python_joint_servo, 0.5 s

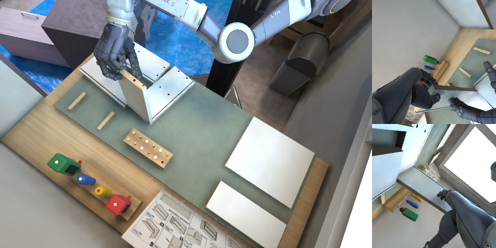R joints 104 40 -112 99 -46 28 -9, 517 -216 200, 100 -1 -5, 1 100 -1, 96, tips 15 -28 114, 21 121 115, 3 121 115, -13 123 112, -29 118 91. L joints -30 79 -60 50 19 -100 48, 530 -156 291, 5 34 -94, -99 16 0, 10, tips 16 -35 124, 24 -61 125, 5 -60 125, -10 -41 56, -22 -41 51. Torso joints 680. Base. Camera 749 179 840, -33 -14 -93, -56 83 7
right.servo_j([1.811, 0.690, -1.962, 1.725, -0.798, 0.484, -0.150])
right.gripper.move(0.096)
right.move_thumb(0.015, -0.028, 0.114)
right.move_index(0.021, 0.121, 0.115)
right.move_middle(0.003, 0.121, 0.115)
right.move_ring(-0.013, 0.123, 0.112)
right.move_little(-0.029, 0.118, 0.091)
left.servo_j([-0.531, 1.378, -1.042, 0.865, 0.330, -1.746, 0.830])
left.gripper.move(0.010)
left.move_thumb(0.016, -0.035, 0.124)
left.move_index(0.024, -0.061, 0.125)
left.move_middle(0.005, -0.060, 0.125)
left.move_ring(-0.010, -0.041, 0.056)
left.move_little(-0.022, -0.041, 0.051)
torso.move(0.680)
base.move(0.000, 0.000, 0.000)

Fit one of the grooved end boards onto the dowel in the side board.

right.servo_j([1.812, 0.687, -1.963, 1.721, -0.798, 0.486, -0.154])
right.move_thumb(0.015, -0.028, 0.113)
right.move_middle(0.003, 0.122, 0.115)
right.move_little(-0.028, 0.119, 0.091)
left.servo_j([-0.188, 1.234, -0.909, 1.302, 0.400, -1.741, 0.833])
left.gripper.move(0.000)
left.move_thumb(0.019, -0.062, 0.113)
left.move_index(0.021, -0.047, 0.120)
left.move_middle(0.005, -0.046, 0.119)
left.move_ring(-0.010, -0.043, 0.056)
left.move_little(-0.021, -0.041, 0.051)
torso.move(0.682)
